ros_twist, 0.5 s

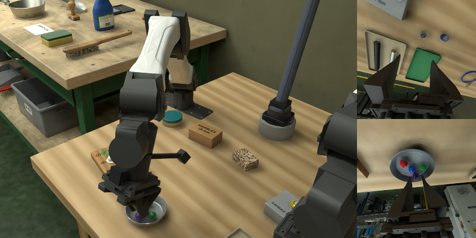R 492 -54 31, 35 1 -94, -1 100 1, 26. L 397 294 111, -2 -2 -100, -1 100 -2, 75. Camera 855 367 599, -64 -55 -53, -66 76 0

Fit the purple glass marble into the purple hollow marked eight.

right_twist: {linear: {x: -0.001, y: -0.001, z: -0.016}, angular: {x: -0.01, y: 0.02, z: 0.00}}
right_gripper: {position: 0.026}
left_twist: {linear: {x: 0.000, y: 0.000, z: 0.000}, angular: {x: 0.00, y: 0.00, z: 0.00}}
left_gripper: {position: 0.075}
